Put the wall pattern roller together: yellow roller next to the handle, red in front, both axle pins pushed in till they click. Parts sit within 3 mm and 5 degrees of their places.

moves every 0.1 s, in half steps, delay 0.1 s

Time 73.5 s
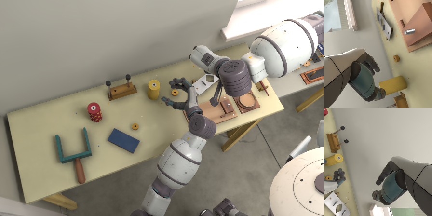C566 R560724397529581551422489562009t521537653i523579654m508555593e666659403 L533785392421543545450500413056t521480653i529404654m505404654e509801256

L469532515500502500500
L469532515
L469530515
L471526515
L474526516
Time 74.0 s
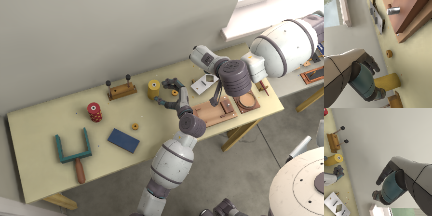C566 R560724397529581551422489562009t521537653i523579654m508555593e666659403 L525793396422543545450500413056t521480653i529404654m505404654e507800253

L480522513e489496499
L485516510e489496499
L491506505
hold
hold
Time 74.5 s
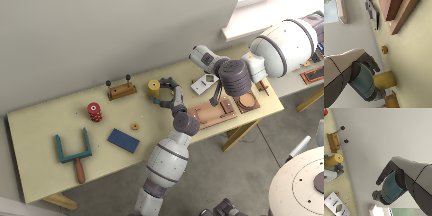C566 R560724397529581551422489562009t521537653i523579654m508555593e666659403 L521797399422543545450500413056t521480653i529404654m505404654e505799253

L502502499
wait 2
Lt500495500i500503500m500503500
Lt500494500i500505500m500505500
Lt500494500
Lt500496500i500505500m500505500
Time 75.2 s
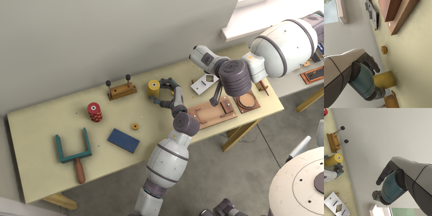C566 R560724397529581551422489562009t521537653i523579654m508555593e666659403 L521797398422543545450500414049t521477653i529406654m506407654e505799253

Lt500501500i500505500m501500500
Lm500499500
Li501505500
Li501505500
Li500505500
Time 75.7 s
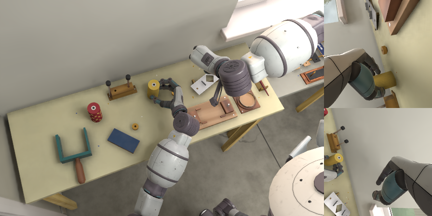C566 R560724397529581551422489562009t521537653i523579654m508555593e666659403 L521797398422543545450500414045t521476653i530413654m506408654e505799253

Li500505500
Lt500497500i500501500m500501500
Lt501493499i500502499m500502499
L500492500
L500476500t500493499i500503499m500503500
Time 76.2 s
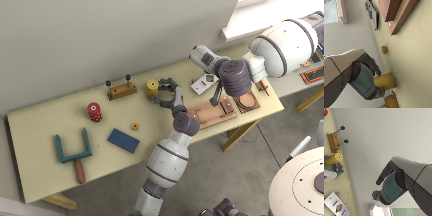C566 R560724397529581551422489562009t521537653i523579654m508555593e666659403 L521797398422543545450500414040t521474653i530418654m506408654e505799253

L496460498500498497500t500496500
L491450495498496494500t500497500i500502500m500502500
L480440488494492487500t499502501i500498501
L468430479492486478500t499499501i500501501m500503500
L459428474491482473500t500497501i500502501m500504501e485478530
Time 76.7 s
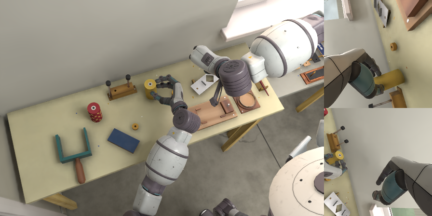C566 R560724397529581551422489562009t521537653i523579654m508555593e666659403 L519786397423547542452501412031t522468653i530421654m506412654e503797256

L455430472490482472500t500495500i500504500
L452436472489482470500t500494500i500505500m500505500
L469464481492488481500t500495500i500505500m500506500
L487488493t500495500i500505500m500506500
L499502498t500495500i500506500m500505500
